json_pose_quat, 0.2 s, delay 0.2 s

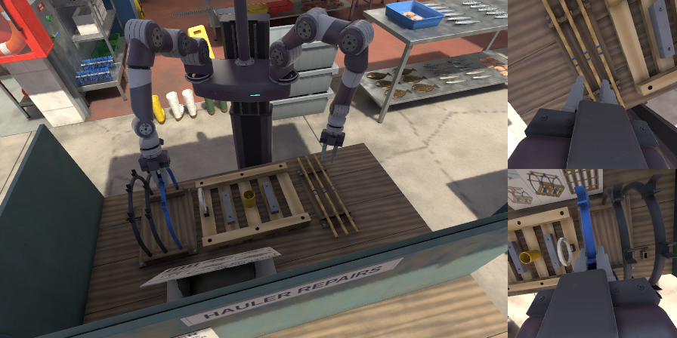R 559 -234 287, 32 11 -94, 33 -94 1, 18. L 283 398 182, 33 -8 -94, -26 -97 -1, 32. Base. Camera 1114 207 1033, -65 -11 -75, -11 99 -5
{"right": {"position": [0.559, -0.234, 0.287], "rotation": [0.025, -0.971, -0.168, -0.169], "gripper": 0.018}, "left": {"position": [0.283, 0.398, 0.182], "rotation": [0.019, 0.976, -0.129, 0.174], "gripper": 0.032}, "base": [0.000, 0.000, 0.000]}

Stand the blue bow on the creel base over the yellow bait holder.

{"right": {"position": [0.545, -0.201, 0.327], "rotation": [0.028, -0.971, -0.167, -0.170], "gripper": 0.000}, "left": {"position": [0.282, 0.398, 0.182]}}
